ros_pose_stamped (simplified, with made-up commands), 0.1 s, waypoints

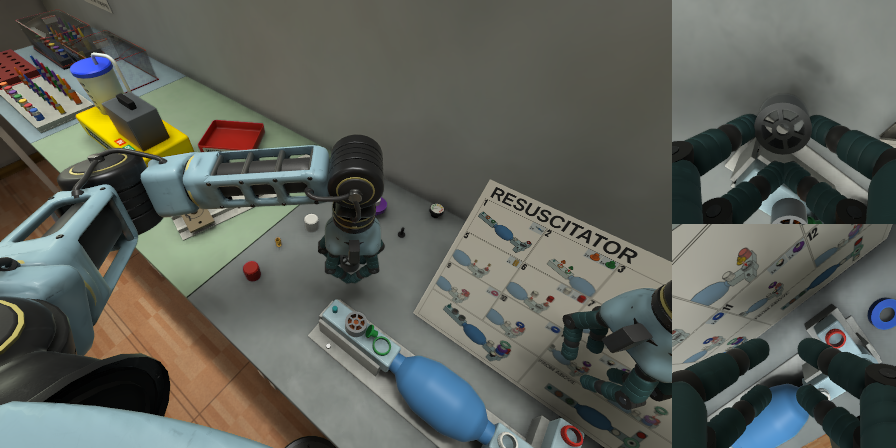R 363 -203 171, 0 1 -100, -80 -60 -1, 18, tips 19 -17 131, 19 17 131, -19 17 131, -19 -17 131. L 406 134 100, 1 0 -100, 42 -91 0, 27, tips 19 21 129, 19 -22 131, -19 -4 130, -19 5 130. Base. Camera 123 32 583, 58 27 -77, 42 -91 0
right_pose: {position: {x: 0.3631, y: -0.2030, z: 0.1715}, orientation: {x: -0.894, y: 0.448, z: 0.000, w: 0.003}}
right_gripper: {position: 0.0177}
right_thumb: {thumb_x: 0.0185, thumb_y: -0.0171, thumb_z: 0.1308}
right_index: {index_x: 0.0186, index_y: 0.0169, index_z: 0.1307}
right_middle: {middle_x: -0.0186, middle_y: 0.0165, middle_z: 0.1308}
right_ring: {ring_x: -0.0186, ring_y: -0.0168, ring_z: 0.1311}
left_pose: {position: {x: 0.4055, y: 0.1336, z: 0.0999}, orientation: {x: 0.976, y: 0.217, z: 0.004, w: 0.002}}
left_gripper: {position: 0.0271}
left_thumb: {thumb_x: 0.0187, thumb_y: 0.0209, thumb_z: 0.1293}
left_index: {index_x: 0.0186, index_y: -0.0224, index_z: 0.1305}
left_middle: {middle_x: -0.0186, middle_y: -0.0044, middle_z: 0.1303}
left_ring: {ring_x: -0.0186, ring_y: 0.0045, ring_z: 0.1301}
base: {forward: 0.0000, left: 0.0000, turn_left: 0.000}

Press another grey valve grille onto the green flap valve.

right_pose: {position: {x: 0.3633, y: -0.2030, z: 0.1715}, orientation: {x: -0.894, y: 0.448, z: 0.002, w: -0.001}}
right_gripper: {position: 0.0183}
right_thumb: {thumb_x: 0.0185, thumb_y: -0.0173, thumb_z: 0.1309}
right_index: {index_x: 0.0186, index_y: 0.0174, index_z: 0.1308}
right_middle: {middle_x: -0.0186, middle_y: 0.0169, middle_z: 0.1309}
right_ring: {ring_x: -0.0186, ring_y: -0.0173, ring_z: 0.1310}
left_pose: {position: {x: 0.3180, y: 0.0605, z: 0.1299}, orientation: {x: 0.990, y: 0.138, z: -0.002, w: -0.001}}
left_gripper: {position: 0.0124}
left_thumb: {thumb_x: 0.0187, thumb_y: -0.0098, thumb_z: 0.1141}
left_index: {index_x: 0.0186, index_y: 0.0239, index_z: 0.0996}
left_middle: {middle_x: -0.0186, middle_y: 0.0352, middle_z: 0.0923}
left_ring: {ring_x: -0.0186, ring_y: -0.0349, ring_z: 0.0934}
base: {forward: 0.0002, left: -0.0001, turn_left: 0.001}
